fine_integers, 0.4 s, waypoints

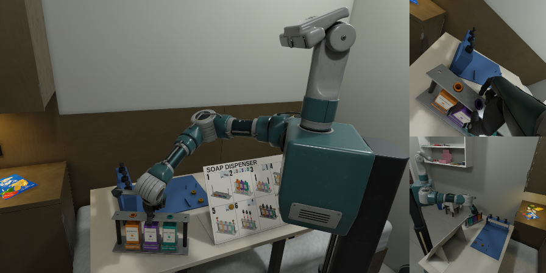R 526 -45 130, 1 -3 -100, 39 -92 3, 24, tips 17 20 107, 17 74 108, 6 45 63, -10 43 56, -22 42 51. Base. Camera 137 634 741, 27 -90 -36, -95 -30 5
52648,-4536,13000,30516,6156,89,2434,1670,1998,10705,1690,7357,10842,611,4507,6330,-972,4275,5612,-2217,4161,5085,0,0,0

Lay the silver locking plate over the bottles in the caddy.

52617,-4547,12051,30518,6155,84,939,1726,3184,10384,1841,6258,10418,609,4509,6322,-980,4290,5601,-2181,4162,5119,0,0,4
